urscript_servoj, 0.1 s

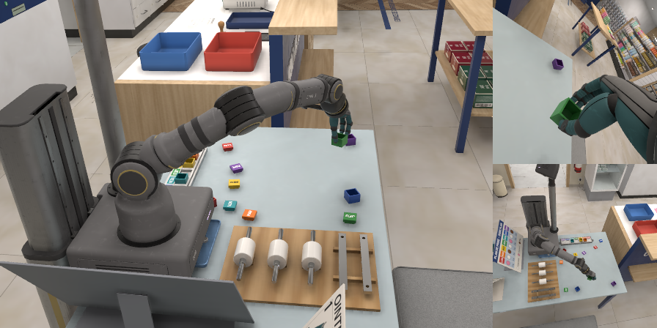R joints -5 57 57 70 -44 39 -5, 505 399 990, 0 0 -100, 47 88 0, 29, tips 13 19 104, 17 60 105, 3 61 105. Torso joints 581. Base. Camera 466 -909 1682, -15 84 -51, 99 15 -5
servoj([-0.0827, 0.9962, 0.9974, 1.2169, -0.7636, 0.6807, -0.0790])
rq_move(163)
set_thumb([0.013, 0.019, 0.104])
set_index([0.017, 0.060, 0.105])
set_middle([0.003, 0.061, 0.105])
set_torso([0.581])
set_base([0.000, 0.000, 0.0000])

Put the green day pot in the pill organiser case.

servoj([-0.2059, 0.7365, 0.8489, 1.4488, -0.8057, 0.5882, 0.3720])
rq_move(209)
set_thumb([0.014, 0.034, 0.101])
set_index([0.017, 0.050, 0.103])
set_middle([0.003, 0.056, 0.104])
set_base([0.000, 0.000, -0.0001])
